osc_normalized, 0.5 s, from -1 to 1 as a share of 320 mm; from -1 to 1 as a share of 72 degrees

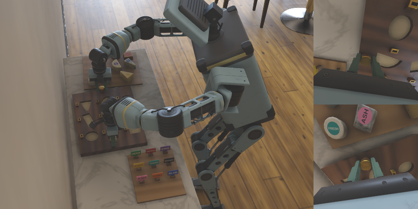R 631 -112 48, 0 -1 -100, -100 -4 0, 31. L 570 258 50, 0 0 -100, 11 -99 0, 31. Base. Camera 478 1524 1441, -6 -73 -68, -100 7 1

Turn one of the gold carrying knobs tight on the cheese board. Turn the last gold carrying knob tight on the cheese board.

[0.002, -0.001, 0.000, -0.001, 0.001, -0.442, 1.00, 0.000, 0.001, 0.002, -0.002, -0.001, -0.440, 1.00, 0.000, 0.000, 0.000]
